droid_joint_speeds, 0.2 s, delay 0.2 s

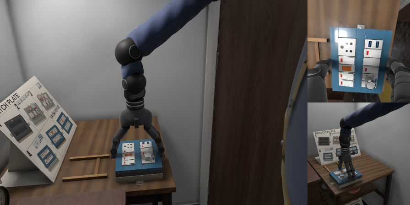R joints 86 50 -118 114 -62 -15 -62, 613 -302 55, 1 0 -100, -85 -53 -1, 150, tips 0 -86 177, 15 86 178, -15 86 179. Torso joints 833. Base. Camera 194 372 567, 42 -82 -38, -89 -45 -3

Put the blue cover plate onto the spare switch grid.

[0.00, 0.00, 0.00, 0.00, 0.00, 0.00, 0.00, 0.12, 0.000, 0.000, 0.000, 0.000, 0.000, 0.000, 0.000, 0.000, 0.000, -0.002, 0.000, 0.000, 0.00]
